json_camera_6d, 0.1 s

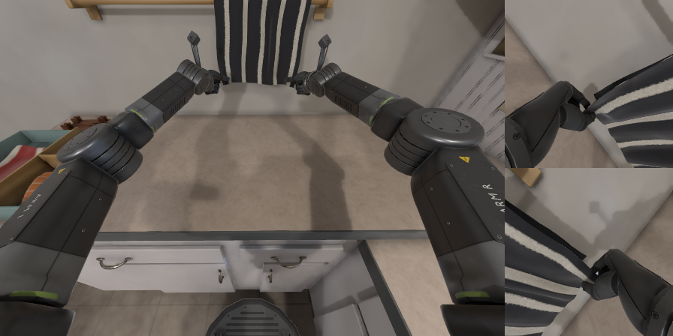R 148 -355 679, -71 -28 64, 70 -29 65, 0, tips 15 39 124, 16 53 125, 7 45 63, -11 43 56, -22 42 51. L -105 -354 669, 70 -28 65, 71 27 -65, 0, tips 16 -41 123, 17 -53 124, 7 -45 63, -10 -43 56, -22 -42 51. Base. Head 0 42. Camera 431, 0 -72 -70
{"right": {"position": [0.148, -0.355, 0.679], "rotation": [-0.007, -0.914, -0.406, 0.702, -0.294, 0.648], "gripper": 0.000, "thumb": [0.015, 0.039, 0.124], "index": [0.016, 0.053, 0.125], "middle": [0.007, 0.045, 0.063], "ring": [-0.011, 0.043, 0.056], "little": [-0.022, 0.042, 0.051]}, "left": {"position": [-0.105, -0.354, 0.669], "rotation": [-0.011, -0.922, -0.388, 0.710, 0.266, -0.652], "gripper": 0.000, "thumb": [0.016, -0.041, 0.123], "index": [0.017, -0.053, 0.124], "middle": [0.007, -0.045, 0.063], "ring": [-0.010, -0.043, 0.056], "little": [-0.022, -0.042, 0.051]}, "base": [0.000, 0.000, 0.000], "head": [0.001, 0.733]}

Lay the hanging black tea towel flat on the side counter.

{"right": {"position": [0.148, -0.338, 0.654], "rotation": [-0.002, -0.931, -0.366, 0.694, -0.264, 0.670], "gripper": 0.000, "thumb": [0.016, 0.050, 0.119], "index": [0.018, 0.042, 0.120], "middle": [0.007, 0.045, 0.063], "ring": [-0.011, 0.043, 0.056], "little": [-0.022, 0.042, 0.051]}, "left": {"position": [-0.107, -0.337, 0.647], "rotation": [-0.004, -0.935, -0.354, 0.699, 0.251, -0.670], "gripper": 0.000, "thumb": [0.017, -0.052, 0.119], "index": [0.018, -0.044, 0.120], "middle": [0.007, -0.045, 0.063], "ring": [-0.010, -0.044, 0.055], "little": [-0.022, -0.042, 0.051]}, "base": [0.000, 0.000, 0.000], "head": [0.001, 0.733]}
